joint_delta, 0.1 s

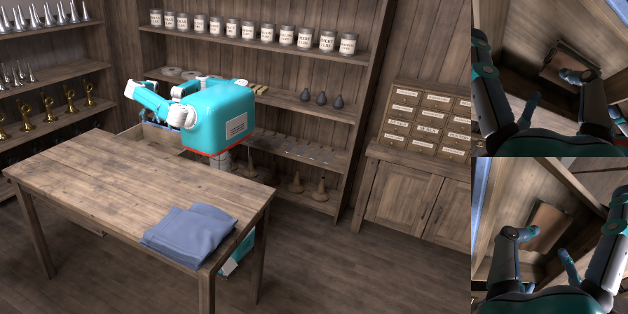R joints 87 21 -70 112 84 -82 22, 307 61 856, -3 23 -97, 8 97 22, 45, tips 0 -29 123, 96 0 108, 0 30 123, -93 0 111. L joints 105 28 -96 75 -76 86 -29, 506 90 857, -2 23 -97, -8 -97 -23, 45, tips 0 29 123, 96 0 108, 0 -30 123, -96 0 108. Torso joints 338. Base. Camera -1118 1395 1774, 50 -70 -50, -80 -60 3

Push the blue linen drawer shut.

R537494518491540471514499t500499500i501500500r498500498 L514521519501515507483500t500501500i500500500m500500500r500500500 B500500500
